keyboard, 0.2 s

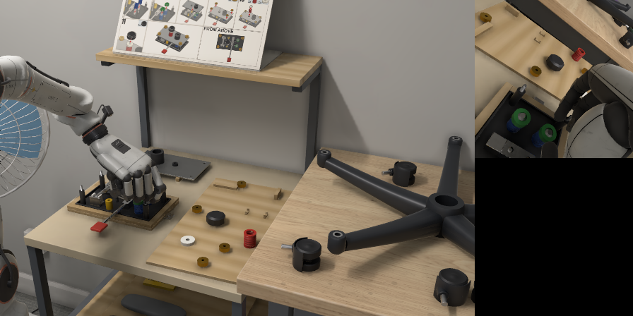R -248 741 1259, 4 100 0, 92 -4 -38, 20, tips 24 37 155, 24 96 156, 9 61 105, -14 58 93, -30 56 83. Base. Camera 785, 0 44 90, 100 -1 0

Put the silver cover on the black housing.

> x1 index 0 1 0 little 0 -1 1
